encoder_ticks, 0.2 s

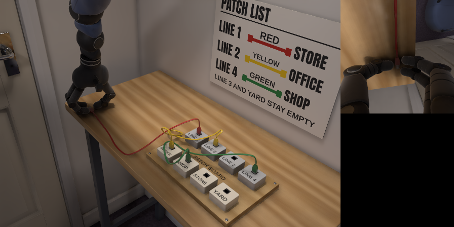R joints -48 133 21 120 -36 7 23, 656 -360 8, 9 16 -98, -61 79 7, 17, tips 0 -20 158, 15 19 160, -15 19 160. Torso joints 658. Base. Camera -202 -790 605, 82 15 -55, 19 -98 1
1498,3563,2284,3418,1644,2127,2309,17,0,-20,158,15,19,160,-15,19,160,658,0,0,2048

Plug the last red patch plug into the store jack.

1494,3565,2286,3416,1646,2126,2309,17,0,-20,158,15,19,160,-15,19,160,658,0,0,2048
